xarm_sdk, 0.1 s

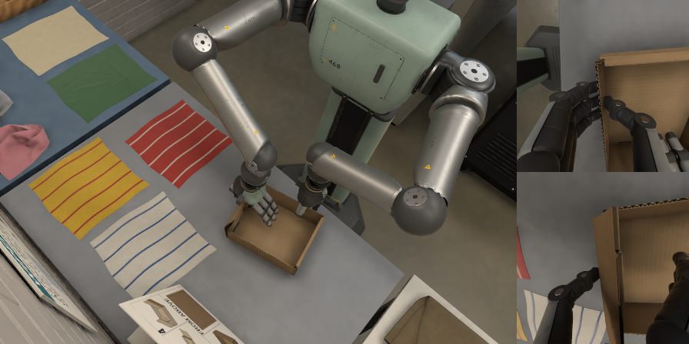R 441 -83 65, -5 -13 -99, -12 98 -13, 96, tips 0 -11 144, 23 97 132, 0 102 129, -23 101 129. L 337 73 46, 4 1 -100, 100 0 4, 0, tips 0 8 143, 23 -10 146, 0 -7 146, -23 -4 144. Base. Camera 917 223 1202, -44 -25 -86, -61 78 8
right.set_servo_cartesian([440.7, -83.1, 64.8, -172.7, -4.0, -173.7])
right.set_gripper_position(645)
right.move_thumb(0.0, -11.3, 144.5)
right.move_index(23.0, 97.3, 131.8)
right.move_middle(0.0, 102.2, 128.6)
right.move_ring(-23.0, 101.2, 129.3)
left.set_servo_cartesian([337.2, 72.8, 46.4, 177.6, -0.5, 89.9])
left.set_gripper_position(0)
left.move_thumb(0.0, 7.6, 142.9)
left.move_index(23.0, -10.0, 146.4)
left.move_middle(0.0, -6.6, 146.2)
left.move_ring(-23.0, -3.7, 144.4)
base.move(0.0, 0.0, 0.0)

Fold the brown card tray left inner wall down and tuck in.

right.set_servo_cartesian([443.6, -81.4, 67.5, -181.4, -2.2, -173.6])
right.set_gripper_position(626)
right.move_thumb(0.0, -8.0, 142.9)
right.move_index(23.0, 98.4, 131.0)
right.move_middle(0.0, 101.8, 128.1)
right.move_ring(-23.0, 101.5, 129.4)
left.set_servo_cartesian([338.7, 72.5, 40.1, 177.4, -0.4, 89.5])
left.move_thumb(0.0, -18.4, 127.1)
left.move_index(23.0, 7.6, 139.1)
left.move_middle(0.0, 8.7, 139.1)
left.move_ring(-23.0, 6.7, 139.3)
